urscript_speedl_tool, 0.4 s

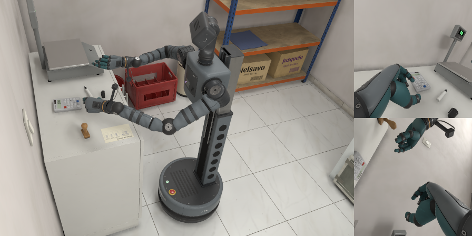R -351 971 1498, -99 -3 15, -14 -32 -94, 22, tips 15 21 124, 15 73 125, 6 44 74, -10 40 67, -21 39 60. L -347 1073 1301, -30 56 77, 95 21 22, 22, tips 15 -21 124, 15 -72 125, 6 -43 75, -10 -40 67, -21 -39 60. Camera 2011, 6 66 75, 100 -9 0

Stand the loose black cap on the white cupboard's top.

speedl(in_tool([0.127, -0.036, -0.012, 0.79, 0.61, -0.38]), a=5) # right
rq_move(196) # right
set_thumb([0.000, 0.000, 0.000]) # right
set_index([0.000, 0.000, 0.000]) # right
set_middle([0.000, 0.000, 0.000]) # right
set_ring([0.000, 0.000, 0.000]) # right
set_little([0.000, 0.000, 0.000]) # right
speedl(in_tool([-0.002, 0.000, 0.001, 0.00, 0.00, 0.00]), a=5) # left
rq_move(197) # left
set_thumb([0.000, 0.000, 0.000]) # left
set_index([0.000, 0.000, 0.000]) # left
set_middle([0.000, 0.000, 0.000]) # left
set_ring([0.000, 0.000, 0.000]) # left
set_little([0.000, 0.000, 0.000]) # left
